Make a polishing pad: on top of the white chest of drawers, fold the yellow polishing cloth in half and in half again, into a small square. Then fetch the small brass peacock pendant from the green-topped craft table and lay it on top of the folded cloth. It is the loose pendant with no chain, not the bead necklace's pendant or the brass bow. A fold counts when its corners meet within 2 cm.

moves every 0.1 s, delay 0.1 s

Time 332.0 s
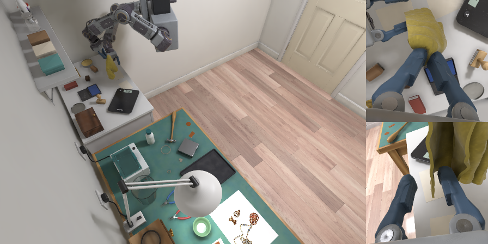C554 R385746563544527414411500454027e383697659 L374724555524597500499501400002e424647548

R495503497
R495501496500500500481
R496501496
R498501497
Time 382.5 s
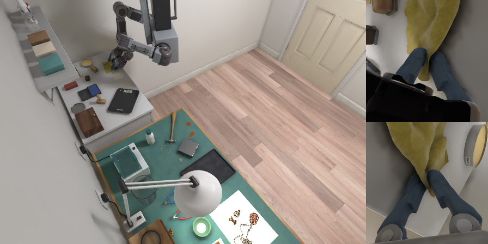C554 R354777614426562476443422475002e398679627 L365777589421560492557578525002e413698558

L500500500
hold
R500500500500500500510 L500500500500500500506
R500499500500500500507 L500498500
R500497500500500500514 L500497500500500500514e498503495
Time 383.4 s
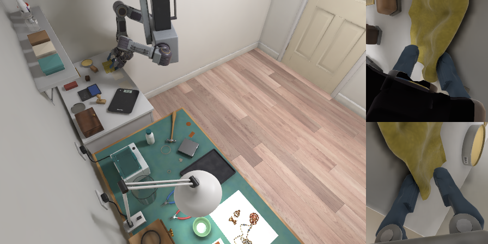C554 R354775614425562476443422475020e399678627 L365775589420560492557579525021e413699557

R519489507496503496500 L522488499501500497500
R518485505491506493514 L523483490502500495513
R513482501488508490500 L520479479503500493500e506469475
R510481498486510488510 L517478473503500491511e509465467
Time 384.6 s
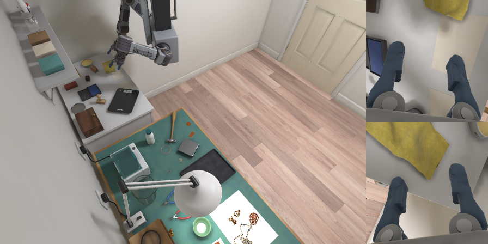C554 R363763612440578482420444520051e412663635 L375761573440580497576558528051e419683532

R502493493497519487500 L492490484501501487500
R502494493497519487503 L492491485501501487503
R503493493498519486500 L493491485500501488500
R503493493498519486500 L493491485500501488500
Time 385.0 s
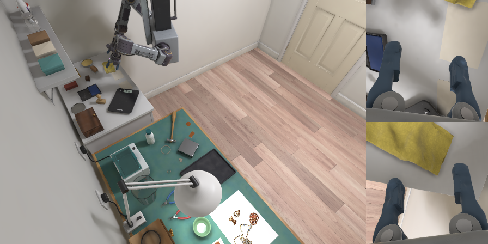C554 R364761610449586490419456539058e415661634 L373758568452588498584547528058e421682525

R503493493498519486500 L493491485500501488500
R502494493497519487504 L493491485501501488504
R502494493497519487500 L493491485501501488500
R503494492497519487503 L493491485501501488503
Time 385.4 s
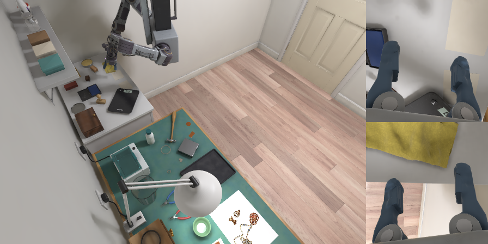C554 R365759608461592497423469556062e416661634 L370755563464593499590535527062e422681523

R503493492497519486500 L492490485500501488500
R503493492497519486500 L493490485500501487500
R503493492497519486500 L492490485500501487500
R503494492498519486505 L493491485500501487505
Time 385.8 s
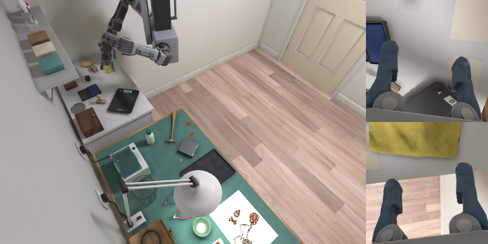C554 R366757606475597501433482572065e414661635 L368752558477597499594523526065e423681524

R503493492498519486500 L493491484500501487500
R503493491497519487503 L493491484500501487503
R503493491497519487500 L492490484500501487500
R503493492497518488500 L492490485500501488500
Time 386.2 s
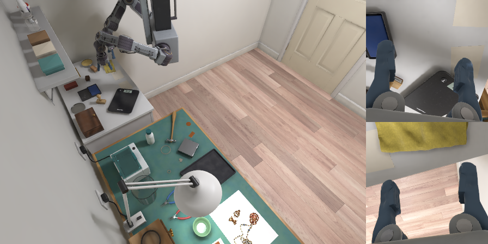C554 R367755603490599501448494585072e411663636 L366749553491600499596509525072e421681529

R502495494498513491500 L494492489
hold
L499498498
hold
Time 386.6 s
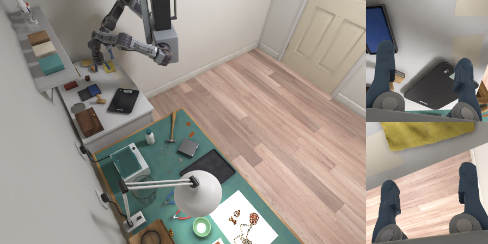C554 R367753601499600500460500591072e408665638 L364747550500600500597500524072e419681536

R500500500500500499500 L500500500500500500500
hold
hold
L500500500
R499501500500500500491
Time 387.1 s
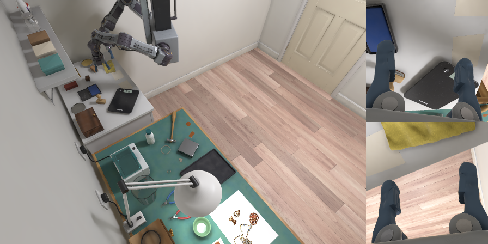C554 R367753601500600500460500592072e407665638 L364746550500600500597500524072e419681536

R496508500
R491515499500500500479
R486523499
R483528498500500501480
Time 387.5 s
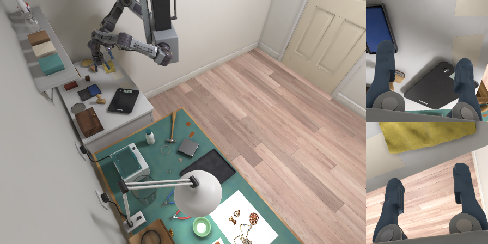C554 R366756601501600500460500592055e406666637 L364746550500600500597500524072e419681536

R482531499
R482533498500500501490
R484536498
R488537498
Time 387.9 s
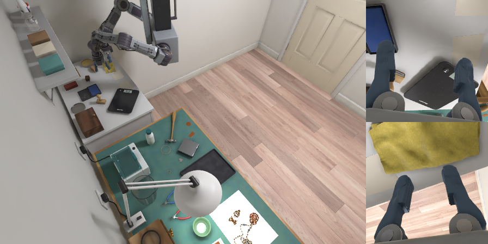C554 R360765600500600500460500592035e401673634 L364746550500600500597500524072e419681536

R492535499
R496530499
R498523500
R499516500
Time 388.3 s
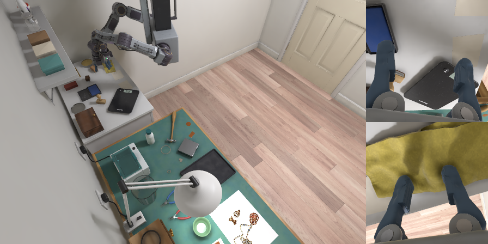C554 R358776600500600500460500592035e396680631 L364746550500600500597500524072e419681536

R500510500
R500505500
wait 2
R500504500500500500490
R500505500500500500490
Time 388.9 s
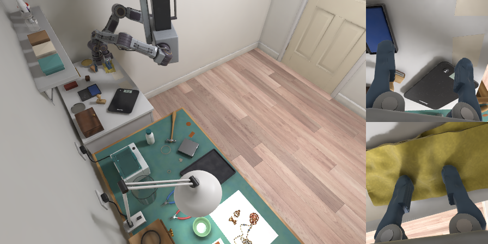C554 R357779600500600500460500592035e394683630 L364746550500600500597500524072e419681536

R500505500500500500490
R501505500500500500490
R502505500500500499490
R502505501500500499490
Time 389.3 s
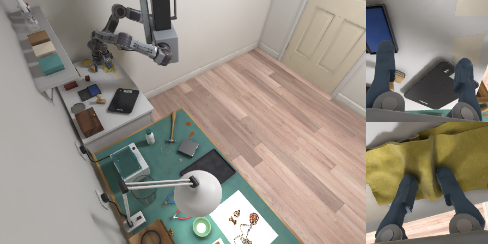C554 R357779600500600500460500592022e394683630 L364746550500600500597500524072e419681536

R502504501500500499491
R502504501500500500494
hold
R501502500500500500495
